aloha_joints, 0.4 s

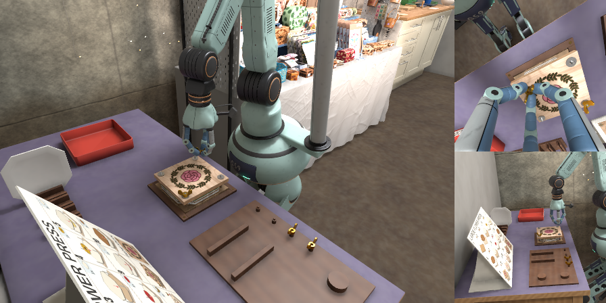R joints -14 -11 136 -5 43 -14, 262 63 92, 0 -1 -100, 86 52 0, 9, tips 0 -14 147, 9 6 146, -10 8 147. Torso joints 149. Base. Camera 690 650 560, -56 -62 -54, -75 66 1
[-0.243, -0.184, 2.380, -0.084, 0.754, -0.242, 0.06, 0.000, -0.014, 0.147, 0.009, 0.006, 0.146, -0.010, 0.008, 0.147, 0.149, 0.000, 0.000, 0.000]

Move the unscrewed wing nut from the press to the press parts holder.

[-0.578, -0.083, 2.282, -0.156, 0.781, -0.323, 0.00, 0.000, -0.005, 0.143, 0.001, 0.002, 0.142, 0.000, -0.001, 0.141, 0.149, 0.000, 0.000, 0.000]
